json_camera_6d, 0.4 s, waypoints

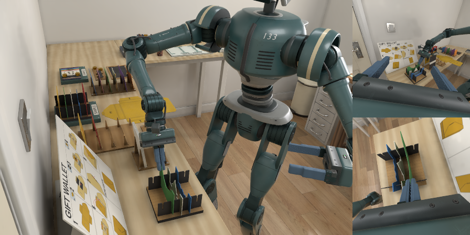R -51 162 1015, 13 99 3, -95 13 -29, 1. L 283 97 741, -95 -15 28, 32 -31 89, 110. Base. Camera 773, 5 -85 -53
{"right": {"position": [-0.051, 0.162, 1.015], "rotation": [0.294, -0.004, -0.956, -0.948, 0.130, -0.292], "gripper": 0.001}, "left": {"position": [0.283, 0.097, 0.741], "rotation": [0.041, -0.938, -0.344, 0.317, -0.314, 0.895], "gripper": 0.110}, "base": [0.000, 0.000, 0.000]}

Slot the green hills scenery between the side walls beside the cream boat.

{"right": {"position": [-0.051, 0.171, 1.021], "rotation": [0.292, 0.002, -0.956, -0.948, 0.135, -0.289], "gripper": 0.000}, "left": {"position": [0.283, 0.096, 0.741], "rotation": [0.041, -0.938, -0.343, 0.317, -0.314, 0.895], "gripper": 0.110}, "base": [0.000, 0.000, 0.000]}
